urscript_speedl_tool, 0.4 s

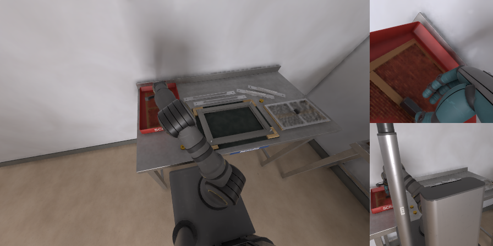R -158 578 586, -2 100 -1, -21 1 98, 23, tips 12 21 104, 20 56 105, 4 56 105. Base. Head -12 54. Camera 630, 0 81 58, 100 0 0

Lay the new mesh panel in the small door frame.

speedl(in_tool([-0.162, -0.123, -0.035, 0.01, -0.01, -0.76]), a=5)
rq_move(139)
set_thumb([0.001, -0.003, 0.000])
set_index([0.000, 0.005, 0.000])
set_middle([0.001, 0.004, 0.001])
set_base([0.000, 0.000, 0.000])
set_head([0.00, 0.00])
